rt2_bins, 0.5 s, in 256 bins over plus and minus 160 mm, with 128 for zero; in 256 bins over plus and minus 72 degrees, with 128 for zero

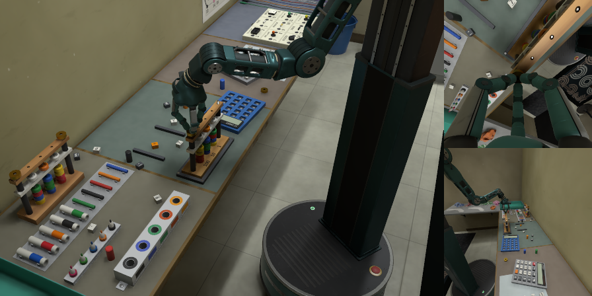R 519 -153 195, -1 1 -100, -70 71 1, 9, tips 0 -13 152, 11 7 153, -11 6 152. Base. Camera 998 833 1008, -39 -67 -63, -86 51 0

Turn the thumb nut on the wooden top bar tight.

0 127 128 121 128 129 111 238 128 128 128 128 128 128 128 128 128 128 128 128
